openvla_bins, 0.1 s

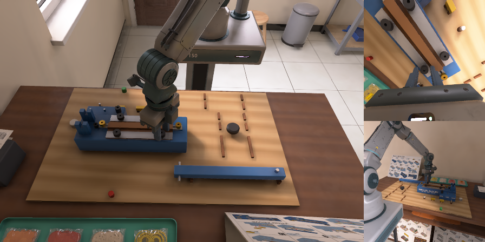R -58 30 682, -3 63 77, 54 -64 55, 30. Base. Camera 646, 3 -63 -77

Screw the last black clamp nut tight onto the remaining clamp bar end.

128 129 128 129 101 95 71 128 128 128
